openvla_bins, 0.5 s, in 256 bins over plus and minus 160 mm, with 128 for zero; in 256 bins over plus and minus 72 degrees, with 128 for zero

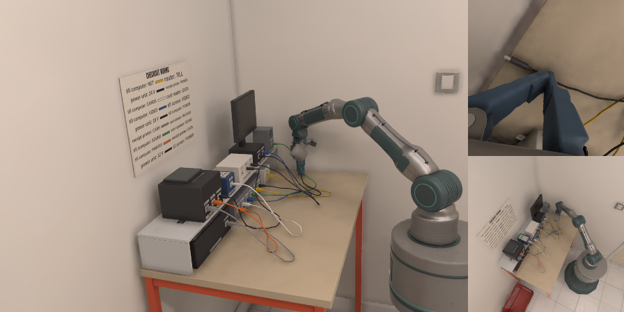R 322 78 2117, 8 95 31, 6 31 -95, 0. Base. Camera 1594, -8 -95 -31

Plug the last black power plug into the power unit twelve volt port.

133 129 124 127 125 127 0 128 128 128
